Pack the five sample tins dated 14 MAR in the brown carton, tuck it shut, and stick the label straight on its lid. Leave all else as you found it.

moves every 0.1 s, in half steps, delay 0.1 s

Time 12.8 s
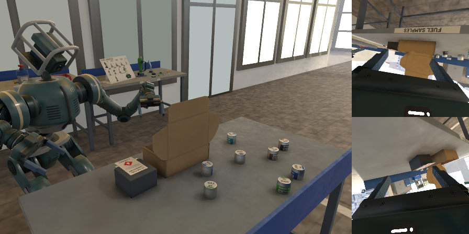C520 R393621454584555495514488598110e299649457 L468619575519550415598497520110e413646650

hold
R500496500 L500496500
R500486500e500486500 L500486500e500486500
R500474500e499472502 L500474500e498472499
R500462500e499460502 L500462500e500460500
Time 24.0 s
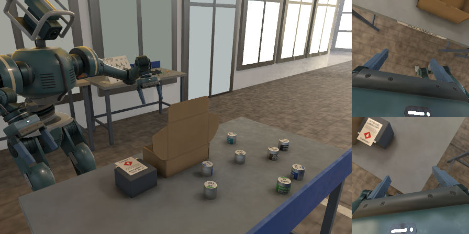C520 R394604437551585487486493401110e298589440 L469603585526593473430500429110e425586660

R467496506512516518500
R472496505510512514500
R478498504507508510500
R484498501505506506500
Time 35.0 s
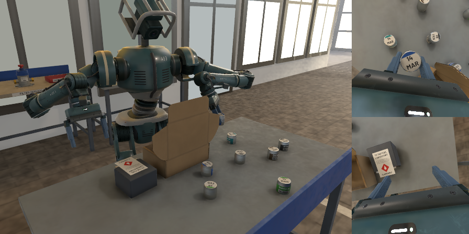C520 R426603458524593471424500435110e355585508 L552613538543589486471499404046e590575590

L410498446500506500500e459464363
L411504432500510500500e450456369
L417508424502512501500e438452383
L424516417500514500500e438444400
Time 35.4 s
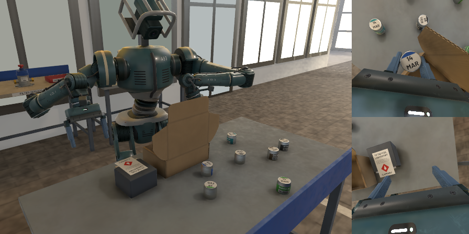C520 R426603458524593471424500435110e355585508 L534613526543589485466500406046e582566563

L433524418499516502500e439446420
L449538430499514502500e449480444
L467542450499510502500e467508467
L484532474e482520485
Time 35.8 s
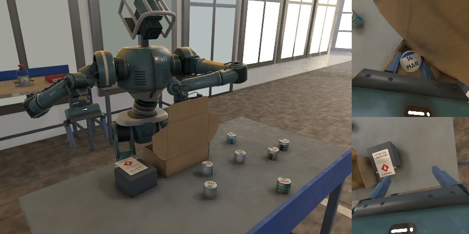C520 R426603458524593471424500435110e355585507 L521619510542589481457501410046e569557545

Le497508498
hold
L500500500
L500506500
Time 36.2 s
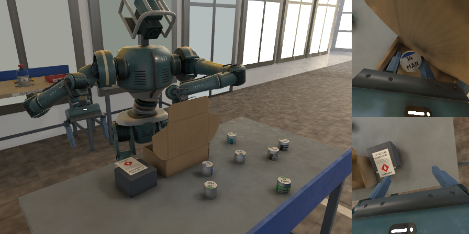C520 R426603458524593471424500435110e355585508 L520621508541589480456500410046e567559543

L505530506
L509556509
L507572507500502500500
L502576504
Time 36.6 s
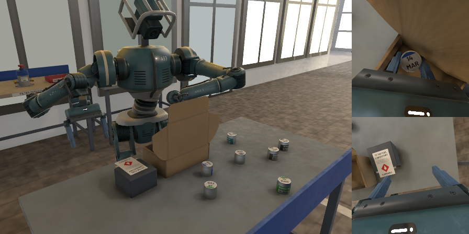C520 R426603458524593471424500435110e355585508 L521630509541589480456500410046e568562543

L500568503e493534500
L499554502e490526497
L497540500e494518498
L500528500
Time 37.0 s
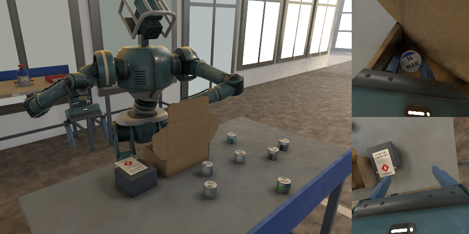C520 R426603458524593471424500435110e355585508 L521643510541589480455500410046e566570544

L500514500
L500510500502500501510
hold
hold
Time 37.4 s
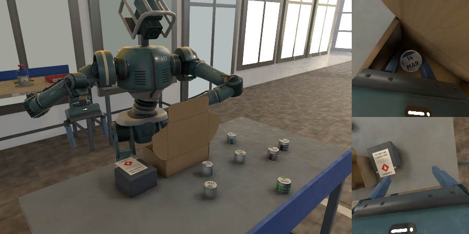C520 R426603458524593471424500435110e355585508 L521646510541589480455500411052e566571543

hold
L500490500
L500464500
L503434502500498500500
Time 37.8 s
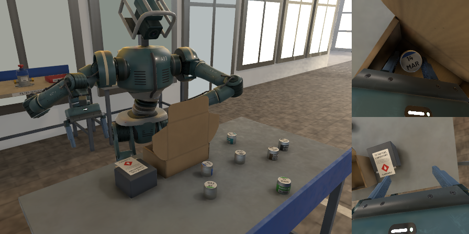C520 R426603458524593471424500435110e355585508 L521645510541589480455500411056e566572543

L508410513500496500500e519452508
L516402529500492500516e529444518
L532412552500486500500e542450534
L546428570502482501500e549462552
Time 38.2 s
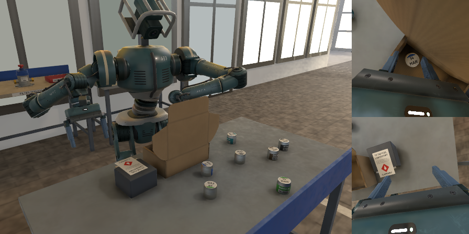C520 R426603458524593471424500435110e355585508 L524626514541589481459500409063e570563546

L559446579502482501500e558470570
L570460581500482503500
L579476578502482504500
L590488571503484502500
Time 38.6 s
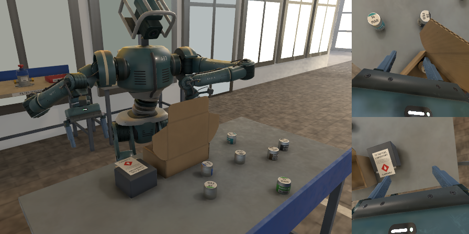C520 R426603458524593471424500435110e355585508 L537615531541590487471499404072e582556560

L597500557502490501500
L603508541502496501500
L608514525502500501500
L610520511502504501500
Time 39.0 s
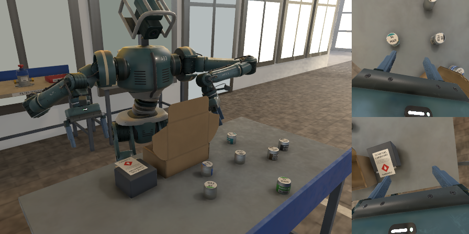C520 R426603458524593471424500435110e355585508 L558615541540591490477500403072e592555590

L610524500502508501500
L611526493502510501500
L610528487500512503500
L606530482500514503500
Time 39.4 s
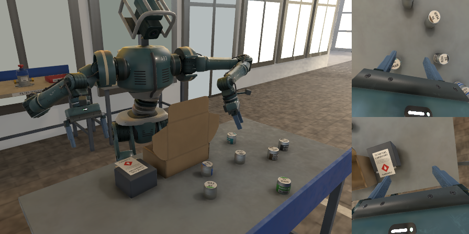C520 R426603458524593471424500435110e355585508 L581620541538592489471500404072e592557612

L607530477502514501500
L606530475500516500500
L606528475499516502500e503498492
L607526477500516503500e504496483
